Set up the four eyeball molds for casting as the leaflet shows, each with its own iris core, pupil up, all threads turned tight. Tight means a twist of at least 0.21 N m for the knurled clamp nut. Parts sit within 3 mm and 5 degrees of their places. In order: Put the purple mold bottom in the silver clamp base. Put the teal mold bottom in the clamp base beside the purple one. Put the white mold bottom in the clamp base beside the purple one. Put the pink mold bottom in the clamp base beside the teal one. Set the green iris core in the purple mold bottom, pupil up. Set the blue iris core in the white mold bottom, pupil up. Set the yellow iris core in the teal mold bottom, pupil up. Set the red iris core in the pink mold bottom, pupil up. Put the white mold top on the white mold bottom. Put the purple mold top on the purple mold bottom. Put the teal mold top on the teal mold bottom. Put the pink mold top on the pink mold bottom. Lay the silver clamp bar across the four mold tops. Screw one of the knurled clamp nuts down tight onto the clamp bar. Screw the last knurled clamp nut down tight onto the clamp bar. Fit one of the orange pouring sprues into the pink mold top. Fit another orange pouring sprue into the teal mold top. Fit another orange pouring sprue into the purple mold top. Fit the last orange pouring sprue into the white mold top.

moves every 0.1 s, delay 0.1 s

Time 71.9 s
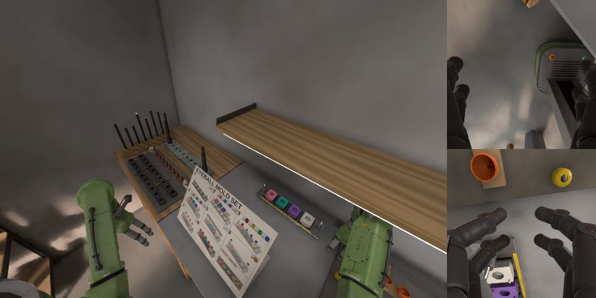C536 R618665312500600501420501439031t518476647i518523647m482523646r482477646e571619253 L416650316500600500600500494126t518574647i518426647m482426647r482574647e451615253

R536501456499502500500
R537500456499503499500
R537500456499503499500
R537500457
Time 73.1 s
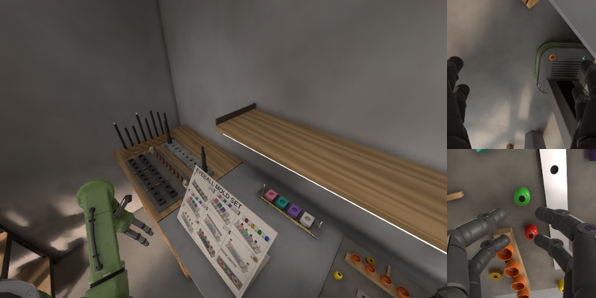C536 R659666266499600501415500447031t518476647i518523647m482523646r482477646e587615244 L416650316500600500600500494126t518574647i518426647m482426647r482574647e450615253

hold
hold
hold
hold
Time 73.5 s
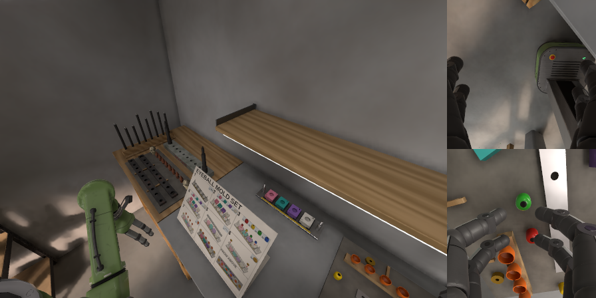C536 R660666265500600500415500447031t518476647i518523647m482523646r482477646e587615244 L416651316500600500600500494126t518574647i518426647m482426647r482574647e450616253

hold
R498499500
hold
hold
hold
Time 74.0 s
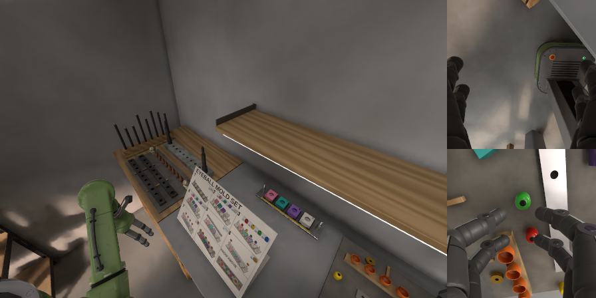C536 R660666266500600500415500447031t518476647i518523647m482523646r482477646e587615244 L416651316500600500600500494126t518574647i518426647m482426647r482574647e450616253

R500507498
R499514498
R498519498
R499519498
